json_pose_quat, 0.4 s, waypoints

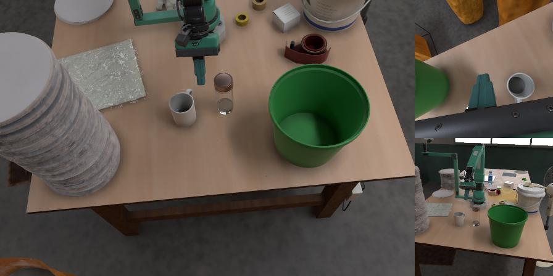R 402 -12 251, 56 -2 -83, -15 -98 -8, 0. Camera 1012 26 1082, -46 -4 -89, 7 99 -8
{"arm": {"position": [0.402, -0.012, 0.251], "rotation": [0.018, -0.952, 0.086, -0.294], "gripper": 0.000}}

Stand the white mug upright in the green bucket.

{"arm": {"position": [0.395, -0.024, 0.233], "rotation": [0.012, -0.953, 0.101, -0.287], "gripper": 0.040}}
